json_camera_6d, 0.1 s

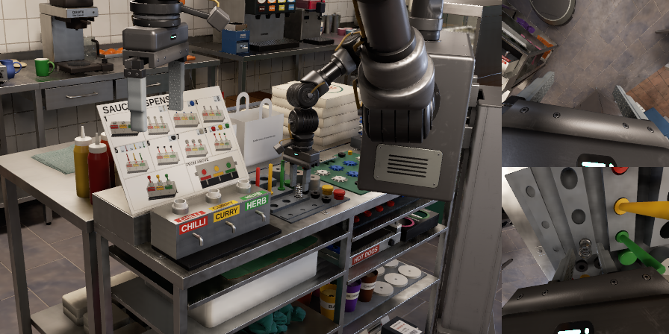R 152 56 1884, -3 94 35, -69 -27 67, 40. L -131 -78 850, -3 94 34, -30 32 -90, 110. Base. Camera 746, 3 -94 -34
{"right": {"position": [0.152, 0.056, 1.884], "rotation": [-0.723, 0.217, -0.656, -0.690, -0.271, 0.671], "gripper": 0.040}, "left": {"position": [-0.131, -0.078, 0.850], "rotation": [0.954, 0.133, -0.269, -0.298, 0.319, -0.900], "gripper": 0.110}, "base": [0.000, 0.000, 0.000]}

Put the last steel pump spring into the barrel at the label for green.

{"right": {"position": [0.153, 0.056, 1.885], "rotation": [-0.723, 0.217, -0.656, -0.690, -0.271, 0.671], "gripper": 0.020}, "left": {"position": [-0.131, -0.078, 0.850], "rotation": [0.954, 0.133, -0.269, -0.298, 0.319, -0.900], "gripper": 0.110}, "base": [0.000, 0.000, 0.000]}
